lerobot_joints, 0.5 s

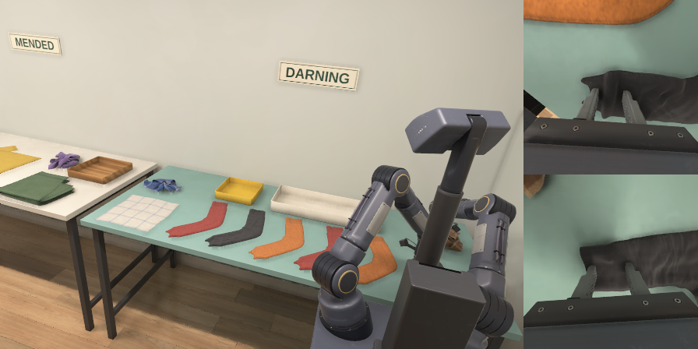R joints -1 56 3 65 -26 62 95, 610 -189 14, 1 0 -100, -98 -19 -1, 46. L joints -46 54 0 98 -20 44 108, 356 -109 14, 0 0 -100, 72 -69 0, 38. Torso joints 456. Base. Camera -784 240 861, 89 23 -40, 28 -96 8
{"right_j1.pos": -1.0, "right_j2.pos": 56.3, "right_j3.pos": 2.8, "right_j4.pos": 65.1, "right_j5.pos": -25.7, "right_j6.pos": 61.7, "right_j7.pos": 94.6, "right_grip.pos": 42, "left_j1.pos": -46.0, "left_j2.pos": 54.1, "left_j3.pos": -0.3, "left_j4.pos": 97.7, "left_j5.pos": -19.9, "left_j6.pos": 44.4, "left_j7.pos": 108.2, "left_grip.pos": 34, "t1.pos": 456.0, "forward.pos": 0.0, "left.pos": 0.0, "turn_left.pos": 0.0}

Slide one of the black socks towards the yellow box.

{"right_j1.pos": -0.8, "right_j2.pos": 56.0, "right_j3.pos": 2.7, "right_j4.pos": 66.2, "right_j5.pos": -25.7, "right_j6.pos": 61.0, "right_j7.pos": 94.7, "right_grip.pos": 32, "left_j1.pos": -45.9, "left_j2.pos": 54.7, "left_j3.pos": -0.3, "left_j4.pos": 96.9, "left_j5.pos": -19.8, "left_j6.pos": 44.6, "left_j7.pos": 108.1, "left_grip.pos": 29, "t1.pos": 455.5, "forward.pos": 0.1, "left.pos": 0.0, "turn_left.pos": 0.0}
